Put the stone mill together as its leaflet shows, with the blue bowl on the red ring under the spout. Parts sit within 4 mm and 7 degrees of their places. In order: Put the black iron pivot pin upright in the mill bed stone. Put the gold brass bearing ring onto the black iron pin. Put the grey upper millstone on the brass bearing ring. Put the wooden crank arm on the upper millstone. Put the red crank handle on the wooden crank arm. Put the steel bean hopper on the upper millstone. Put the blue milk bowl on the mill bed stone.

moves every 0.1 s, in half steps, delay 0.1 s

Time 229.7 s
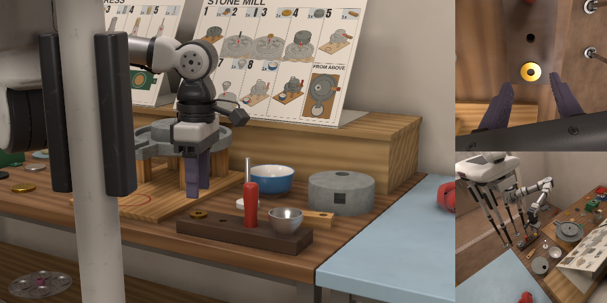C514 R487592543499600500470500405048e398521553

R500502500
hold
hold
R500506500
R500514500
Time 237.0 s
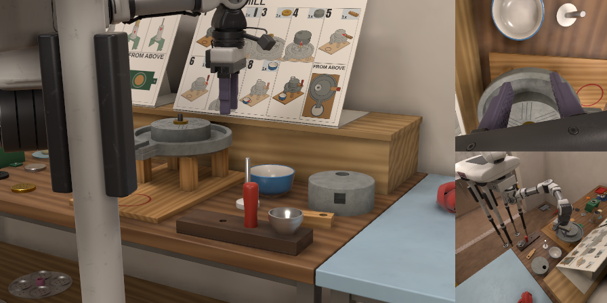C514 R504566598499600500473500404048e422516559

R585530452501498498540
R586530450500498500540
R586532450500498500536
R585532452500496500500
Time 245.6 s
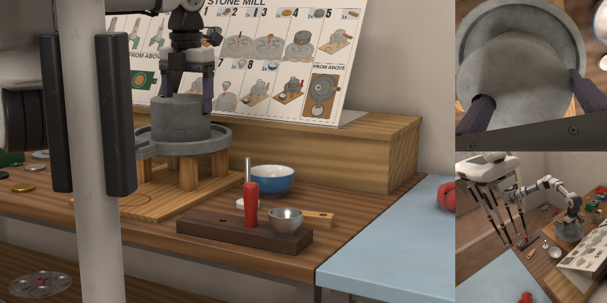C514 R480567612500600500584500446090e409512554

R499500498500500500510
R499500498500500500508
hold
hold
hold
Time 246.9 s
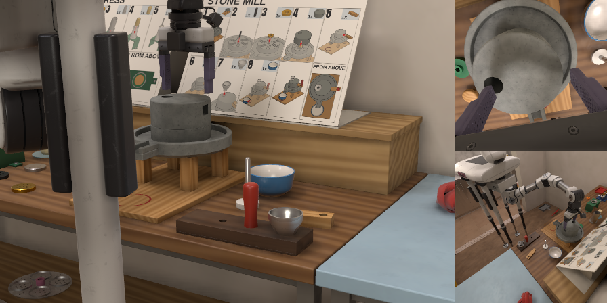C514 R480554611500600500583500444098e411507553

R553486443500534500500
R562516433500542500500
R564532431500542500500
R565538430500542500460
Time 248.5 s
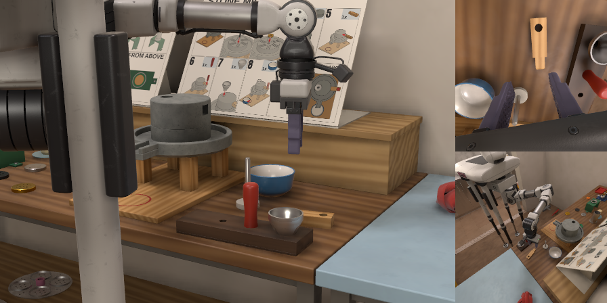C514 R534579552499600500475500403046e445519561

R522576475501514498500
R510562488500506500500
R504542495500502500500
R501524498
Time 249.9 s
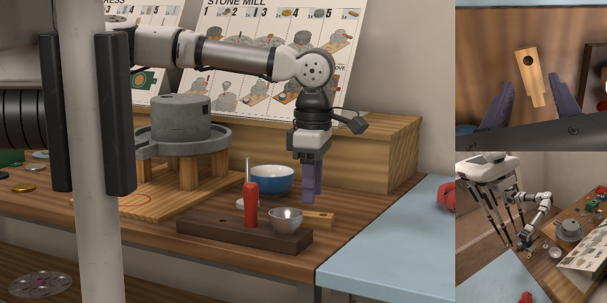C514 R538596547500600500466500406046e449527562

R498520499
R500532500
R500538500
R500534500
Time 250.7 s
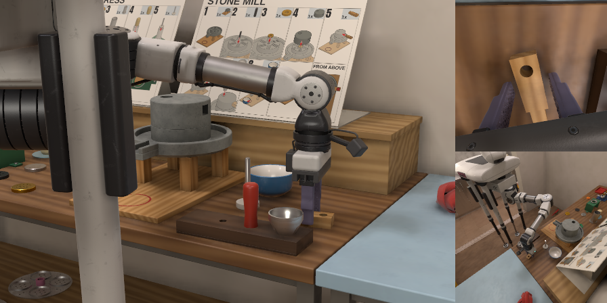C514 R538606547500600500466500406046e450532562

R500500500500500500460
R500500500500500500460
hold
R500500500500500500470
hold
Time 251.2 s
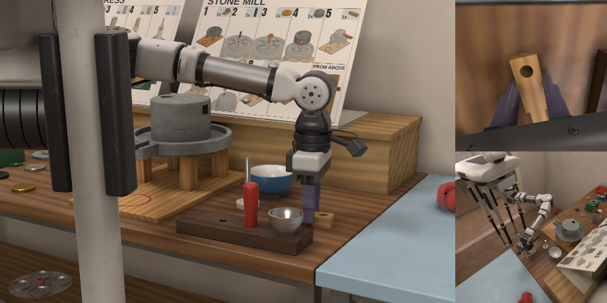C514 R538606547500600500466500406029e450532562

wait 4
R500488500
R500470500
R497442503
R495420509500502500500
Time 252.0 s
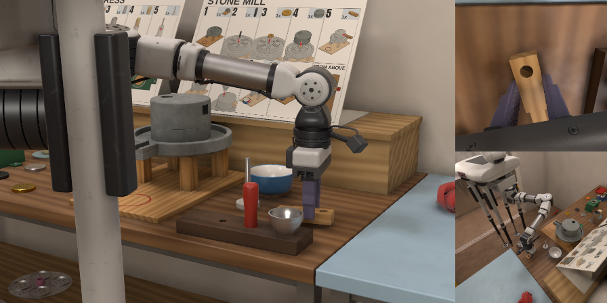C514 R538603547500600500466500406029e449530562

R487406521
R479404535500504500500
R468412553500506500500
R459424567499508502500
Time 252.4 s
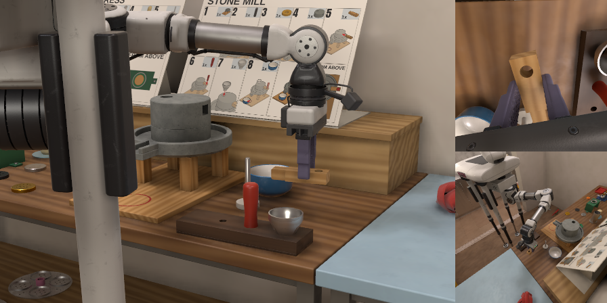C514 R534581553501600500463501407029e442519561

R453440580499510502500
R449452587500510500500
R447458588500510500500
R446462590500510500500
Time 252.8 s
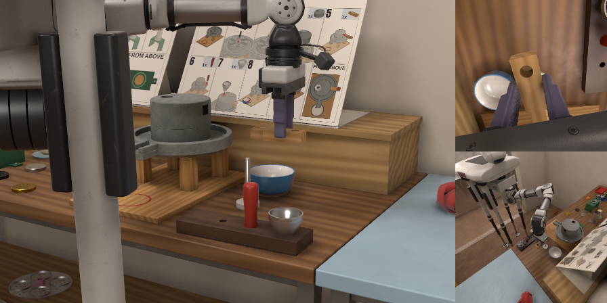C514 R525570569500600500457500410029e435516560

R446462590500512500500
R446464590502512501500
R450468583502510501500
R458474571500508500500
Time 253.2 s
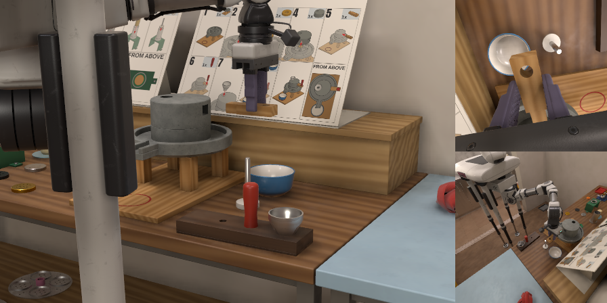C514 R514561588500600500450500414029e428515559

R472494544
R488510519
R498512506
hold
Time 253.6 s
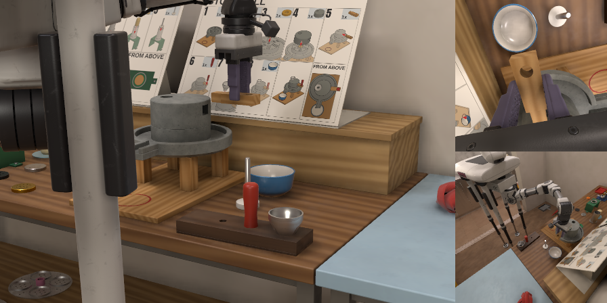C514 R507559599500600499447500415029e427515559

hold
R501500498
R499502498
R495510494
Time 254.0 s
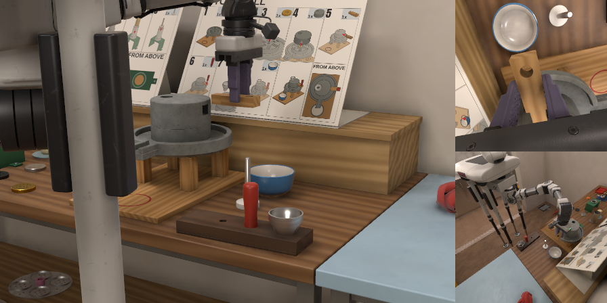C514 R507560599500600500447500415029e427516559

R492520491502500501500
R491528489
R488528490
R486516498
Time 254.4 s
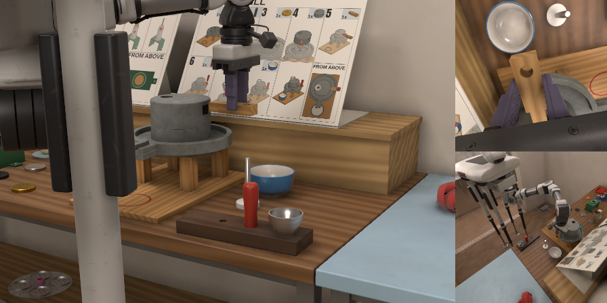C514 R506565597500600501447501415029e424517560

R484506506
R483500508
R485500510
R481500513
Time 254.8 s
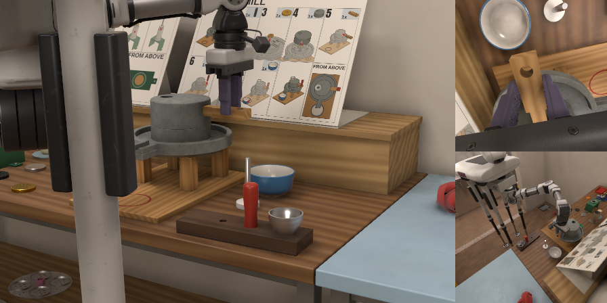C514 R502566598500600501447501415029e421518559

R477500514
R477500514
R480500511
R490500505
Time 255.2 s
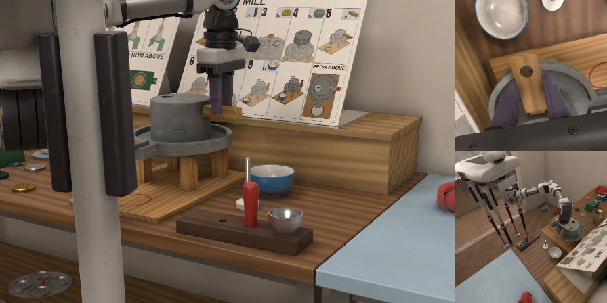C514 R498566601500600500447500415029e418518559

hold
R498500501
hold
R498500501500500500515
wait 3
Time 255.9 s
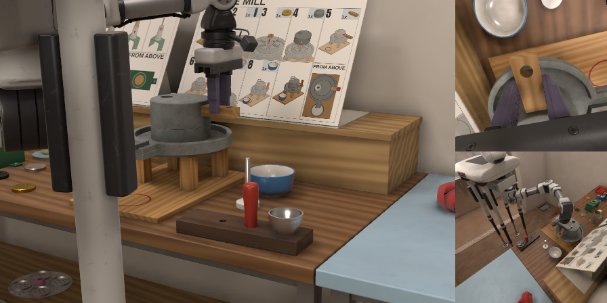C514 R497566601500600500446500416029e417518559

hold
hold
R502498501
R500488500
R501474498
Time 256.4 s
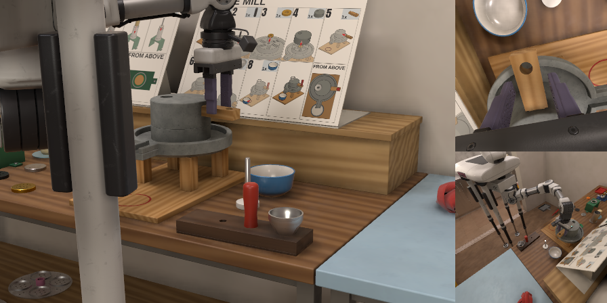C514 R497566601500600500447500416044e417518559

R501452496
R504442487
R509462457
R515494423
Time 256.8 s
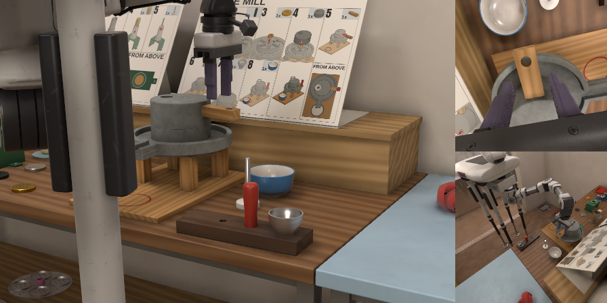C514 R497557600500600501447501415044e418514558

R515514406
R517522401
R520524397
R520524397
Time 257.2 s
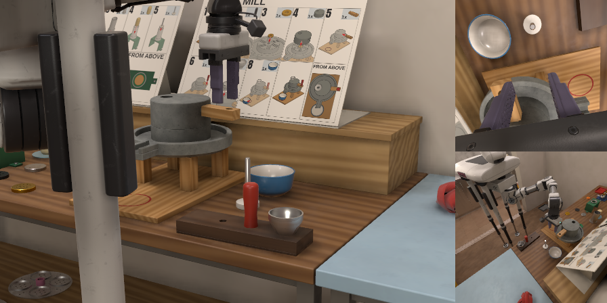C514 R500558581500600501446501416044e414512556

R520524397
R520526397
R520526397
R519526399
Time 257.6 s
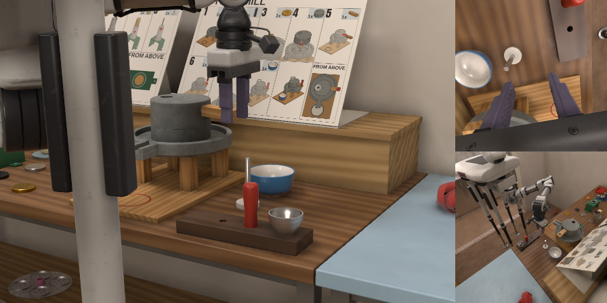C514 R504563559500600501446501416044e414511556

R518526399
R518528403
R515536423
R509544448
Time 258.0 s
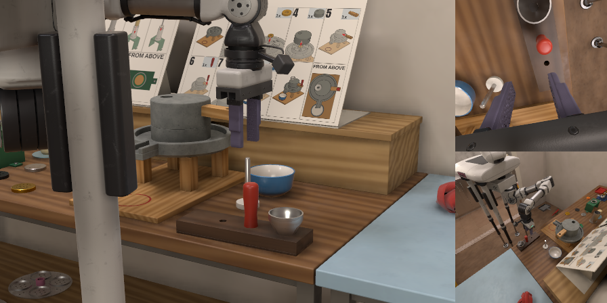C514 R509570535500600501446501416044e422510557

R505540475
R501530490
R501516498
R500504500
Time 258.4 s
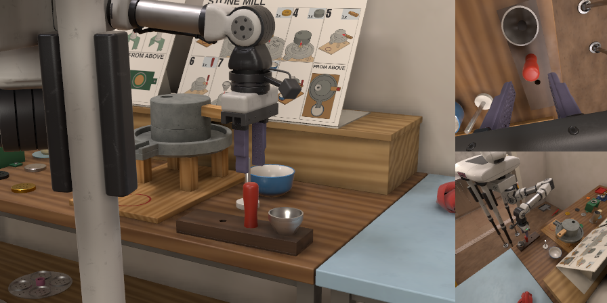C514 R510577530500600501447500415044e424512558

hold
hold
R500508500e503512503
R502516501
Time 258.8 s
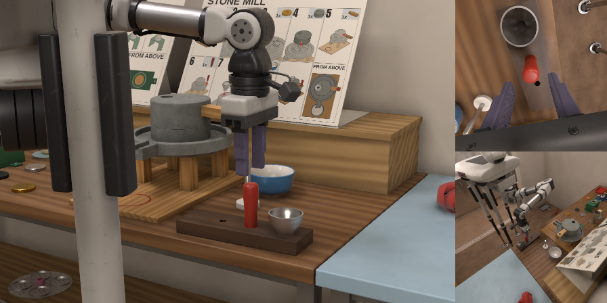C514 R510579530500600500447500416044e424513558

R502526501
R500532500
R500534500
R500532500
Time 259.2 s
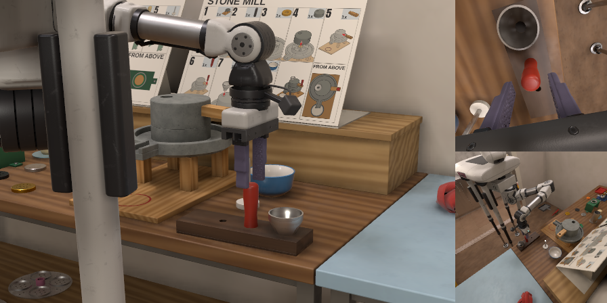C514 R510584530500600500446500416044e425516559

R500528500
R500520500
R500510500
hold
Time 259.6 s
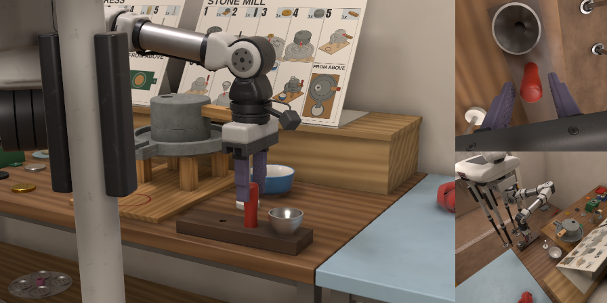C514 R510590530500600500447500416044e425519560

hold
R500500500500500500460
R500500500500500500460
R500502500500500500460
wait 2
R500500500500500500471
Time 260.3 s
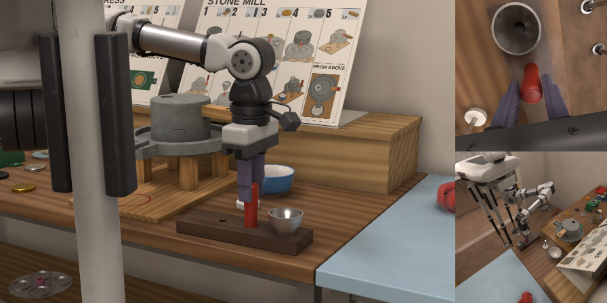C514 R510590530500600500446500416025e425519560

hold
hold
R500486500
R500470500
R498444506
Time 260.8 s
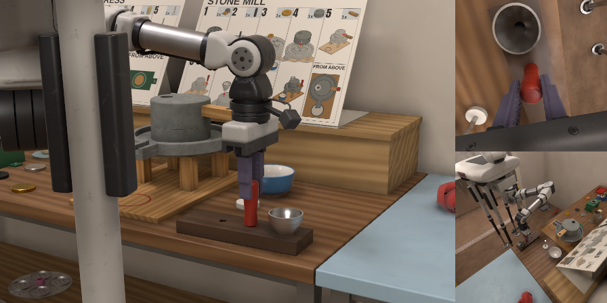C514 R510587530500600500446500416025e425517560

R497426516
R495424544499494502500
R491434572499492502500
R490442591500490500500
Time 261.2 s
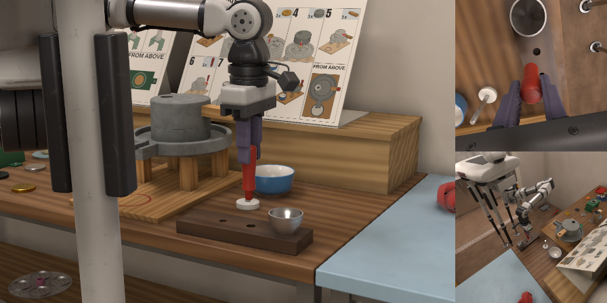C514 R509573537500600500449500414025e422512558

R489444595500490500500
R489444595500490500500
R489446595502488501500
R488446597502488501500
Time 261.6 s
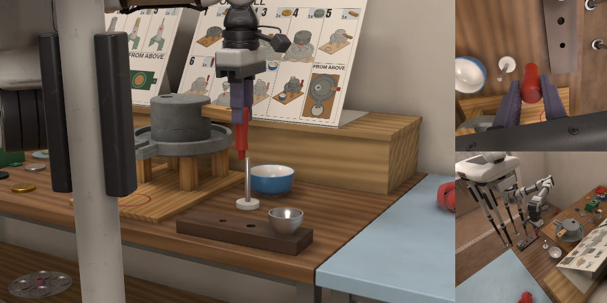C514 R507560557500600499455499411025e416510556

R489444595502490501500
R489444595500490500500
R491446595500490500500
R491446595502490501500
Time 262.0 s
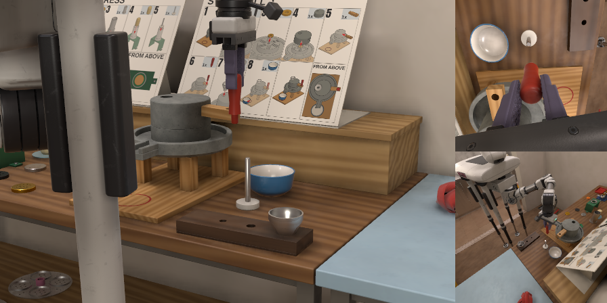C514 R504548578500600499463499407025e418507555

R490450591502490501500
R490474574502492501500
R493502552502494501500
R498520529
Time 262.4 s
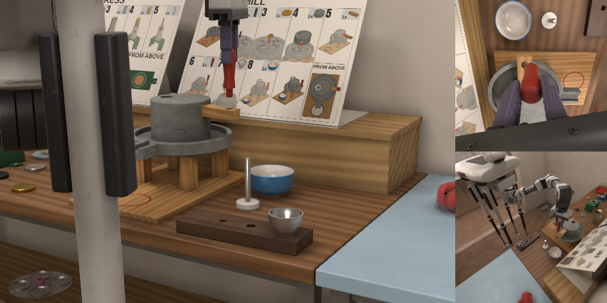C514 R502540596500600499469499405025e424505555

R501524511
R501516502
R500506500
hold
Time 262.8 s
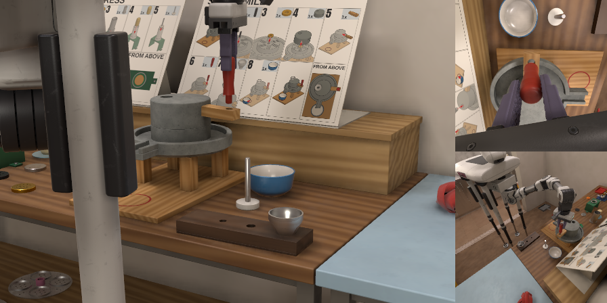C514 R502544598500600500470500405025e424507556

hold
R501508498
R501516498
R501518498
R500516500
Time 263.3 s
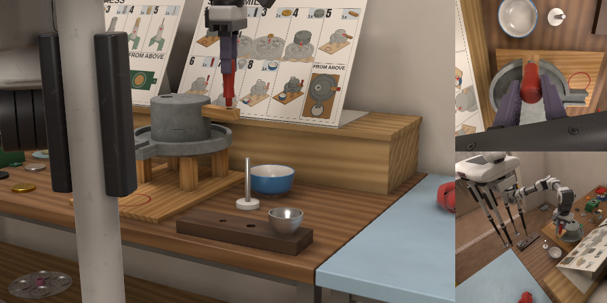C514 R502546598500600500470500405025e424507556

R500516500
R500518500
R500520500
R500518500
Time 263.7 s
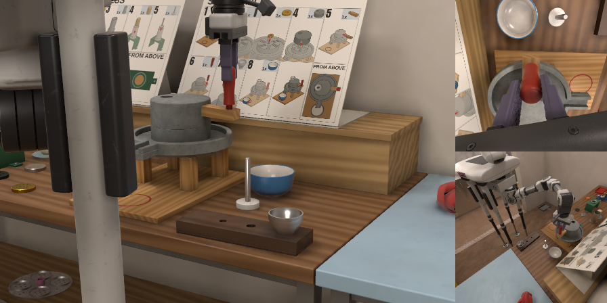C514 R502550598500600500470500405025e423510557

R500512500
hold
hold
R498504501500500500519
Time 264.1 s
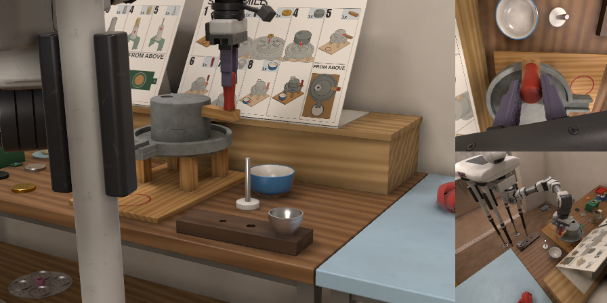C514 R502552598500600500470500405025e423510557

hold
hold
hold
hold
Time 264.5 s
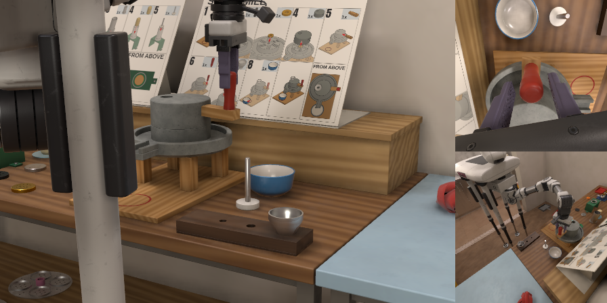C514 R502552598500600500470500405044e422510557

hold
R502492501
R502480501
R500458500
R500434500
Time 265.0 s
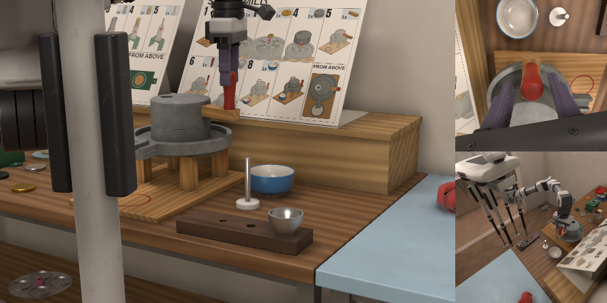C514 R502550598500600500470500405044e423509557

R503424488
R509430469
R515462448
R521506429
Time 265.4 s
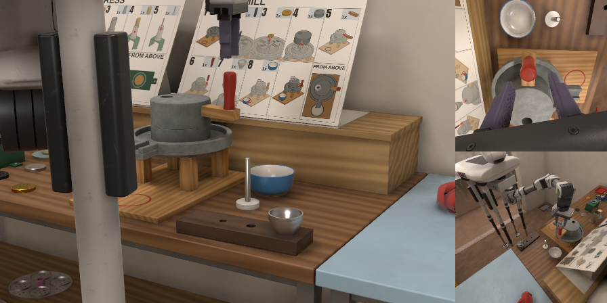C514 R503535595500600500470500405044e426503555

R524538418
R526554414
R524558413500500500532
R526560412
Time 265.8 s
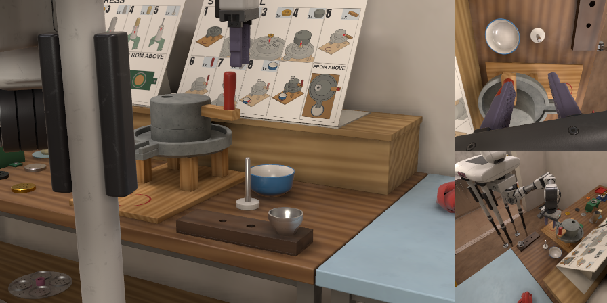C514 R508543576500600501470501405044e422503554

R526560412498500499500
R526560412
R526560412e518530516
R526558414e527548523
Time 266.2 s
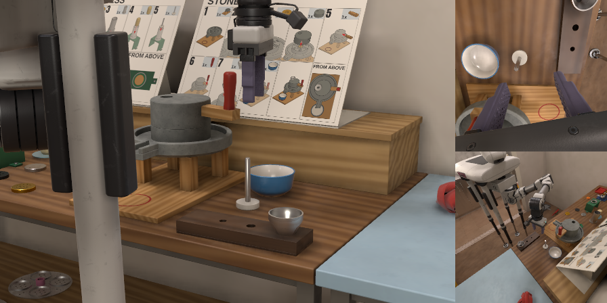C514 R513554559500600501470500405065e423505555

R526558414
R526560414
R526560412
R526558412
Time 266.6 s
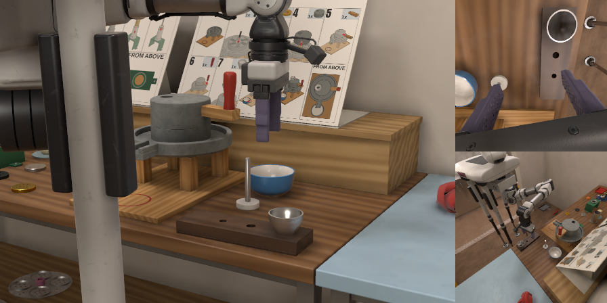C514 R519567540500600500470500405076e430512559

R522560425
R517564444
R508558465
R503542484
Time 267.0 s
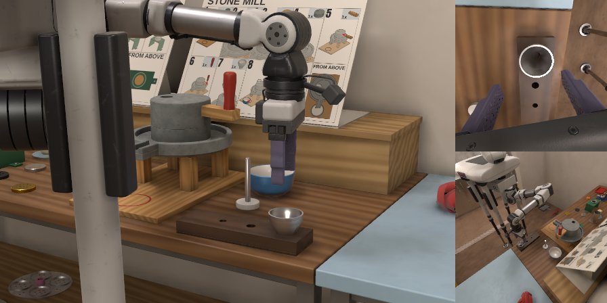C514 R524583523500600500470500405076e442516560

R501524496
hold
hold
R500500500
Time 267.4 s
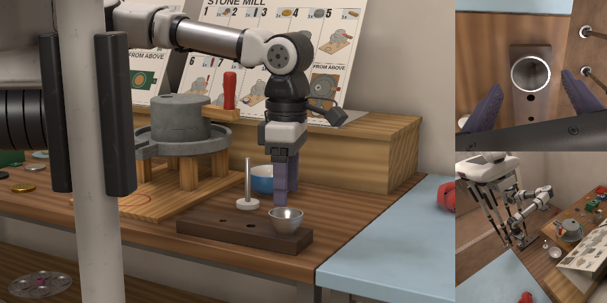C514 R524587521500600500470500405076e443518560

hold
R500508500
R502518501
R500530500
R500540500
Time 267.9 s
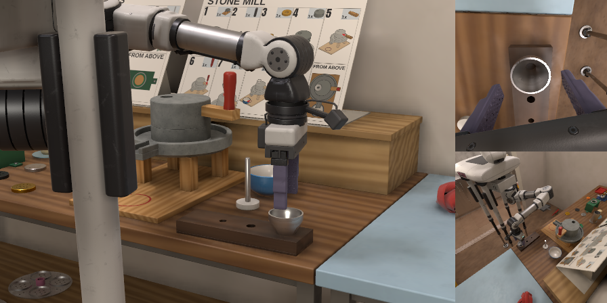C514 R524589522500600500470500405076e443519561

R500542500
R500534500
R500522500
R500510500
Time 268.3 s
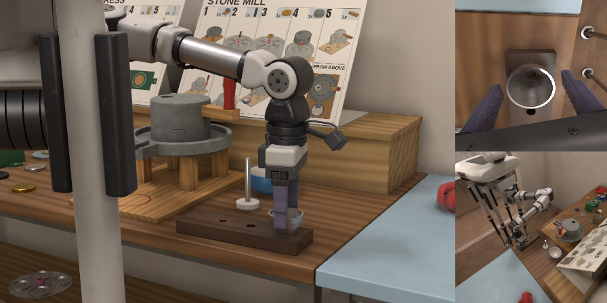C514 R524597522500600500470500405076e444522561

hold
hold
R500500500500500500460
R499500502500500500460
R499500502500500500460
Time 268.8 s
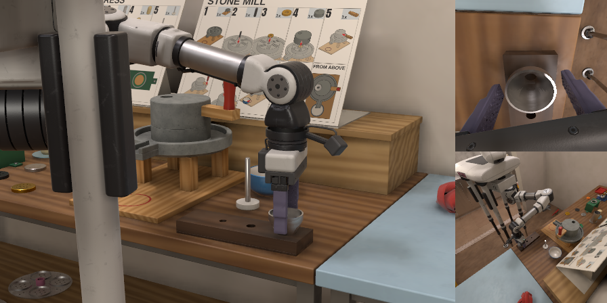C514 R524599522500600500470500405076e445523562

R500500500
R500500500500500500460
R500500500500500500490
R500500500500500500490
R500500500500500500490
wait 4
R500488500
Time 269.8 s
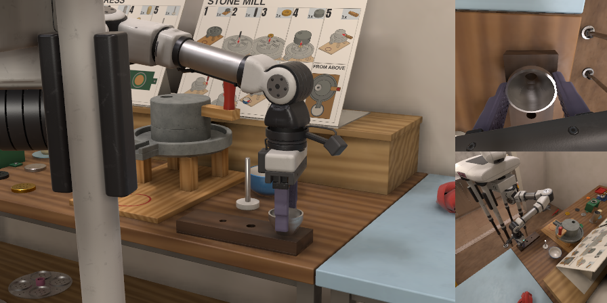C514 R524599522500600500470500405056e444523562

R500470500
R497444503
R495424511
R482420532
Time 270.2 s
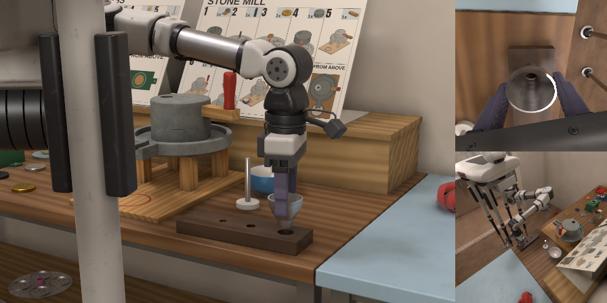C514 R524590522500600500470500405056e443520561

R468426557
R456438577
R450452583
R449458587
